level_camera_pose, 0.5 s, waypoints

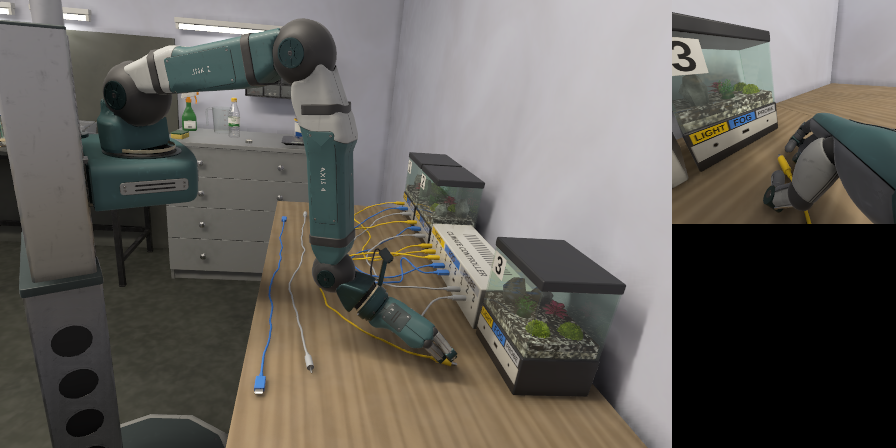R 222 470 652, 67 69 27, 46 -10 -88, 20, tips 17 23 107, 17 71 108, 7 44 74. Base. Camera 491, 3 35 94, 100 -8 0
R555617413567569527546490412020t500500500i500500500m500500500 B500500500

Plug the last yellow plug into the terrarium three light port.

R558623411567569527546490411021t500499500
